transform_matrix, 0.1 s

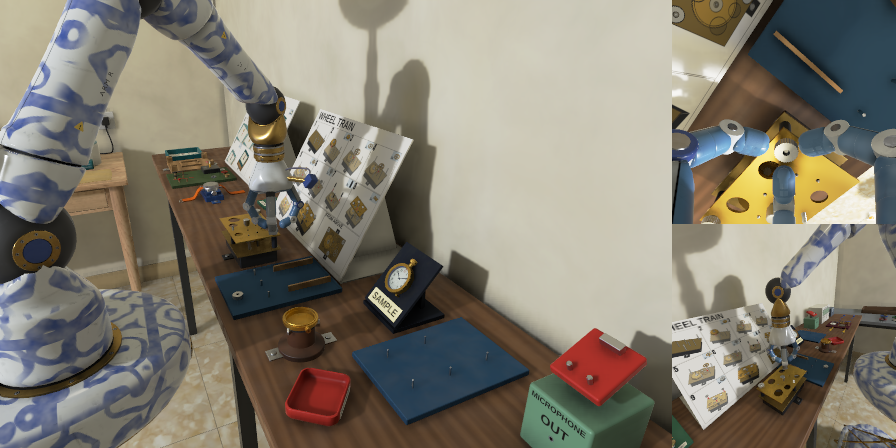R 439 232 933, 0 -1 -100, -99 -16 0, 26, tips 0 -21 133, 18 10 132, -18 10 133. Base. Camera 189 -604 1303, 39 84 -38, 90 -43 -1
matrix: 0.163 -0.987 -0.001 0.439 -0.987 -0.163 -0.007 0.232 0.006 0.002 -1.000 0.933; gripper: 0.026; thumb: 0.000 -0.021 0.133; index: 0.018 0.010 0.132; middle: -0.018 0.010 0.133
base: 0.000 0.000 0.000

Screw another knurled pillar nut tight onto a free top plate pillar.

matrix: 0.183 -0.983 0.000 0.439 -0.983 -0.183 -0.007 0.232 0.007 0.001 -1.000 0.932; gripper: 0.025; index: 0.019 0.011 0.132; middle: -0.018 0.011 0.133
